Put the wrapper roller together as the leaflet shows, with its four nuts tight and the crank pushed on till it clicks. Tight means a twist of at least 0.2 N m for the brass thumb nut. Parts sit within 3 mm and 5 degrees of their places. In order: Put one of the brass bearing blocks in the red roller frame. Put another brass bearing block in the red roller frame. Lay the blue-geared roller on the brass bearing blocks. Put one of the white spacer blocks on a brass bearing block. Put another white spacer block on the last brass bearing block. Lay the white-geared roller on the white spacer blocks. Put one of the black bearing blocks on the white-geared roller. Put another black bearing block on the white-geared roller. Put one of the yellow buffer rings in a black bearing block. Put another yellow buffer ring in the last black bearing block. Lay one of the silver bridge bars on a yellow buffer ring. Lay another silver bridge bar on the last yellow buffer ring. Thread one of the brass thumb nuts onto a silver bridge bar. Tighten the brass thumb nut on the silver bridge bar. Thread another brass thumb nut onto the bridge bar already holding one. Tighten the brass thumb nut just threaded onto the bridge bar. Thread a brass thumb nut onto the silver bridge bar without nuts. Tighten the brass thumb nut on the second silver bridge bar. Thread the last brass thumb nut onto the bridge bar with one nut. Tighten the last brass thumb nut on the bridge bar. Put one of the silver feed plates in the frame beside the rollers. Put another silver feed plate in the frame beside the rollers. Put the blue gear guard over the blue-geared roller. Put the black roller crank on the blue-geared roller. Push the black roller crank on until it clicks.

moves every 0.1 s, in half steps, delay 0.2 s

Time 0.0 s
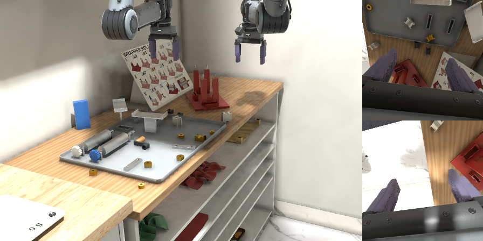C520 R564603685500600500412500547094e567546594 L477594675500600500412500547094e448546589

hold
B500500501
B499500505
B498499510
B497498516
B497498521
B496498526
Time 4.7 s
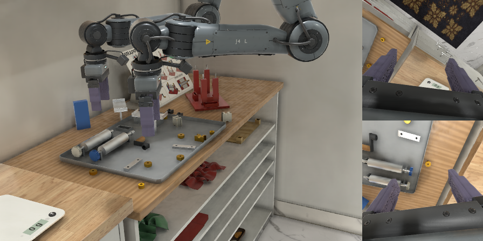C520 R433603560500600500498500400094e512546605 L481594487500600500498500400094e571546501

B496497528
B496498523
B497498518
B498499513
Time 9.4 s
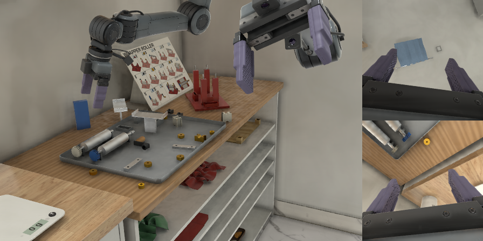C520 R425596562466594503558524422094e505547626 L528534379489554416581456461094e574548494

R532494533521430517500e486474597
R547500538524428511500
R565508542525428507500
R582514548526426501500e501458594
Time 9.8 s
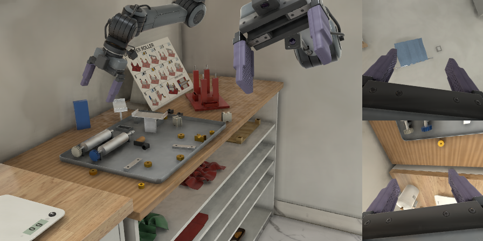C520 R434595571453588496586545474094e503541647 L528534379489554416581456461094e573548494

R597518557526428495500e504452591
R607520567526430491500e509448586
R617520575525432487500e510446582
R622516580524436482500e511444574
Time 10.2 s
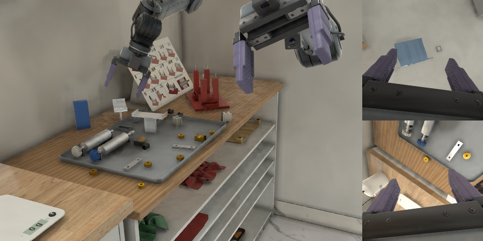C520 R456598584460591489585541532094e504531668 L528534379489554416581456461094e574548494

R622512584522444480500e515442564
R619506586521450478500e515442558
R613500585517454477500e514444550
R602496578515460477500e514452542
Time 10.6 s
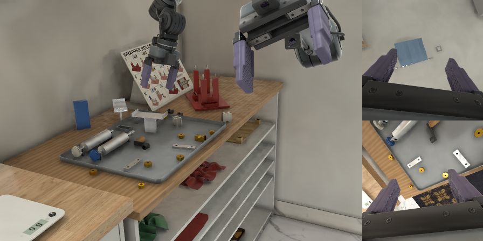C520 R483600603479597492567521571094e507517683 L528534379489554416581456461094e574548494

R590492570513468478500e512456533
R576488558510474482500
R562488547509480486500
R546490536507486487500
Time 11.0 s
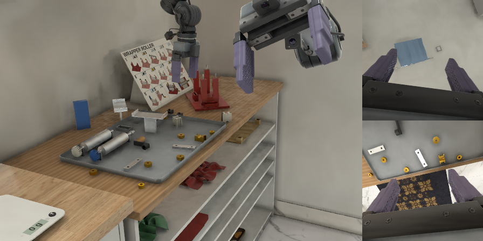C520 R500598616493600497552506585094e510507692 L528534379489554416581456461094e574548494

R528494522504492493500
R512498511503496496500
hold
hold
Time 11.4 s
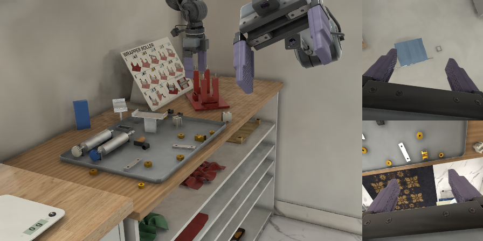C520 R507597621500600500545500589094e512504694 L528534379489554416581456461094e574548494

hold
hold
R498508498e496504499 L500508500e500508500
R500520500e496516501 L500520500e500520500
R500530500e500530502 L500532500e500532500
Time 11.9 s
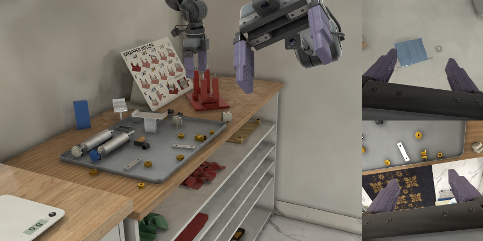C520 R507597621500600500545500589094e511504694 L528534379489554416581456461094e574549494

R502540500e502538500 L500540500e504536501
R500550500e504542501 L500548500e512536502
R500546500e502540500 L500546500e508538502
R500540500e500538500 L500540500e500540500
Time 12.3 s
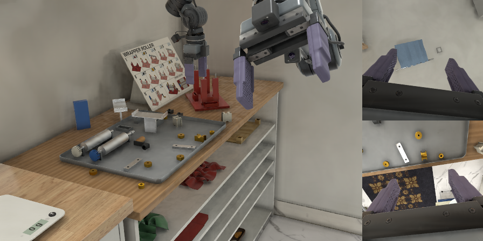C520 R507606621500600500545500589094e511512694 L528543379489554416581456461094e575556494

R498538500e500538500 L500538500e500540500
R500540500e500538500 L500540500e502540500
R500540500e502538500 L500540500e502540500
R500536500e500538500 L500536500e498540500
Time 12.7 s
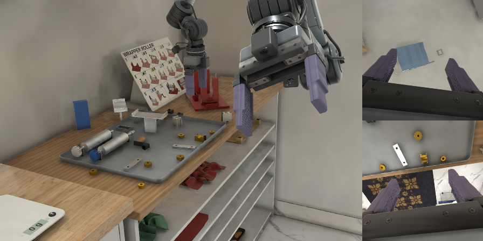C520 R507614621500600500545500589094e511521694 L529551379489554416581456461094e575565494

R500536500e500538500 L500536500e498540500
R500538500e500538500 L500538500e500540500
R500542500e500538500 L500540500e502540500
R500540500e500538500 L500540500e502540500
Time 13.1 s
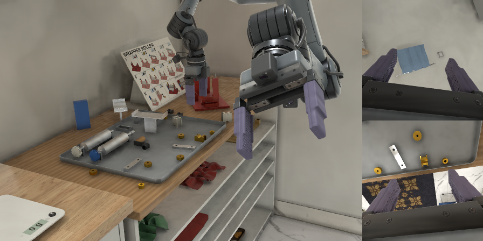C520 R507623621500600500545500589094e511530694 L528560379489554416581456461094e575573494

R500536500e500538500 L500538500e498540500
R500536500e500538500 L500538500e498540500
R500536500e500538500 L500536500e496540499
R500528500e498536502 L500528500e488542498
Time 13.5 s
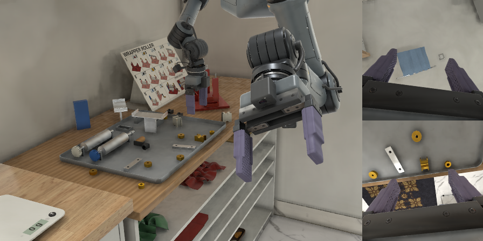C520 R507633621500600500545500589094e511539694 L529570379489554416581456461094e575582494

R500516500e498524502 L500516500e488530498
Le496512497
L500500500
hold
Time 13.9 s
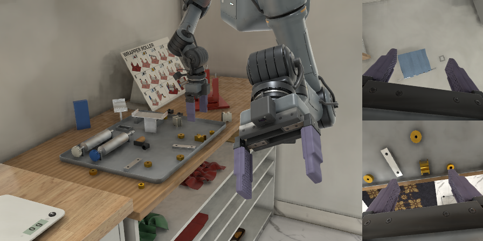C520 R507636621500600500545500589094e511544694 L528574379489554416581456461094e573588494

hold
R500494500
R502490500
R504504501
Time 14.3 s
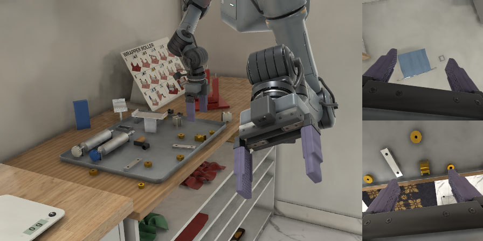C520 R507636621500600500545500589094e511544694 L529574379489554416581456461094e574588494

R504524501500502500500
R508542500500504500500 L500500500
R510552500498504500460
R508542502498502500460
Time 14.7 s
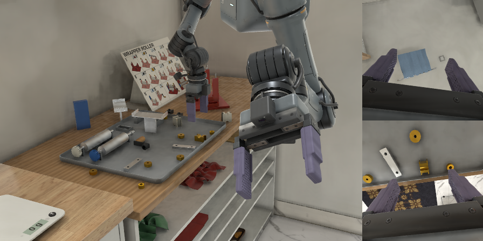C520 R508641621500600500547500588094e512545694 L528574379489554416581456461094e574588494

R502526502500502500460
R500512500
R500504500500500500460
R500500500500500502462
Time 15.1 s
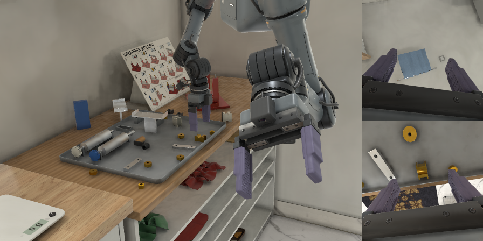C520 R509647622500600500548500588084e514546693 L528574379489554416581456461094e574588494

R500500500
R502500500500500500500
hold
hold
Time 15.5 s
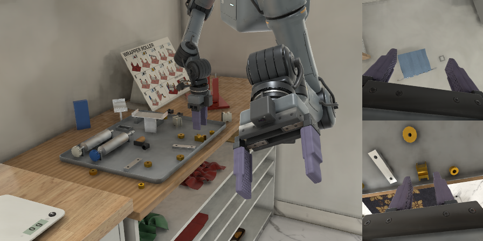C520 R509647622500600500548500588039e515546694 L529574379489554416581456461094e574588494

R498510500
R498520498
R500532498
R500540500500502500500
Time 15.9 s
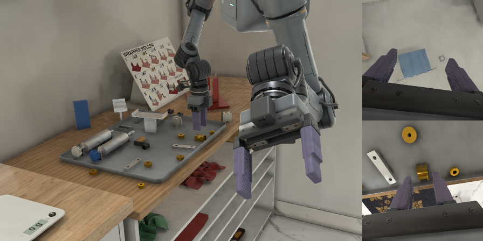C520 R509649622500600500548500588039e515547693 L528574379489554416581456461094e574588494

R500534500
R498522500500500500500
R500512500
hold
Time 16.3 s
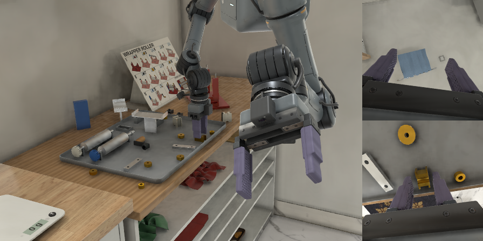C520 R509657621500600500549500587039e515550692 L529574379489554416581456461094e574588494

hold
R500500500500500500461
hold
hold
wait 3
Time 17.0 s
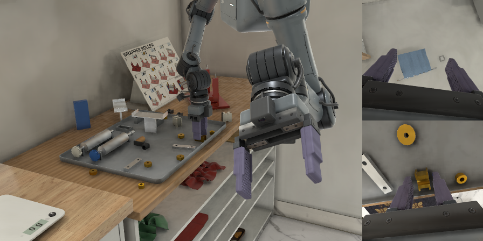C520 R509657621500600500549500587038e515550691 L528574379489554416581456461094e574588494

hold
hold
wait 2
R500486500
R500470500
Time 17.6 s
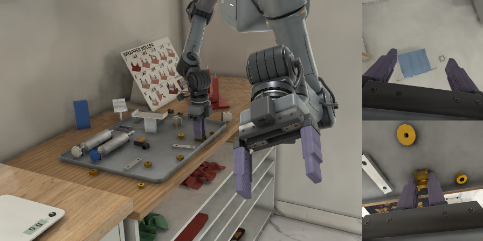C520 R509657621500600500549500587023e515550691 L528574379489554416581456461094e574588494

R501454506
R501444516500496500500
R504450540500492500500
R508460561500488500500
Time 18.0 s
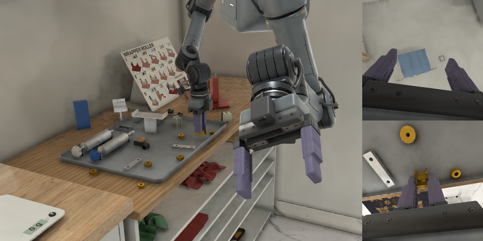C520 R509648623500600500547500588023e515545694 L528574379489554416581456461094e574588494

R514464582500484500500
R515464597500480500500
R516464603500480500500
R514464603498480500500
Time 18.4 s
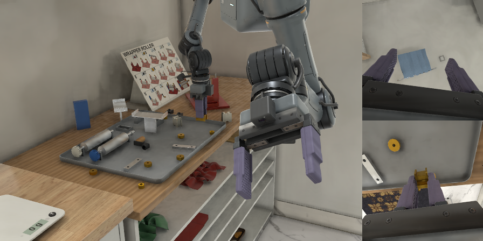C520 R513638643500600500535500594023e521523703 L528574379489554416581456461094e574588494

R514464603500480500500
R514464603500480500500
R516466601500480500500
R516464603500478500500e523414486
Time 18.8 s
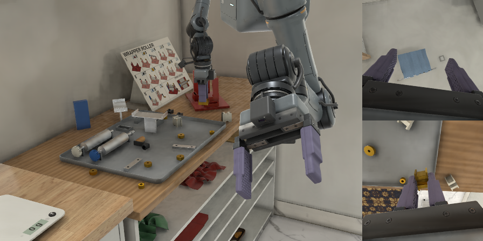C520 R516630666500600500520500598023e527498705 L528574379489554416581456461094e574588494

R516464603500478500500
R514464603500480500500
R516464601500480500500
R516464603500480500500
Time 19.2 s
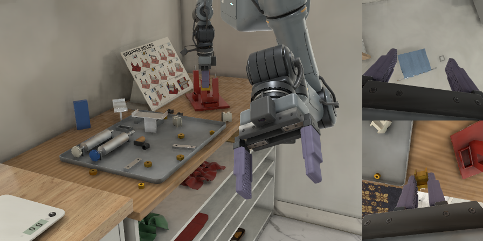C520 R519622689500600500503500600023e531480701 L528574379489554416581456461094e574588494

R516466603500480500500
R514468601500480500500
R512478588502482500500
R512492572502486500500
